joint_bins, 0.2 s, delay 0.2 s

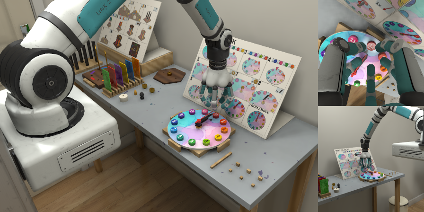R joints -6 55 86 0 39 115, 653 63 89, 0 0 -100, -32 -95 0, 40, tips 0 -29 147, 26 -9 146, 16 22 146, -16 22 146, -26 -9 146. Torso joints 812. Base. Camera -62 -584 721, 48 68 -55, 79 -61 -7

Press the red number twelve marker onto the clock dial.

128 130 127 128 127 128 51 128 128 129 130 127 129 129 129 129 127 130 129 126 127 129 128 128 128 128
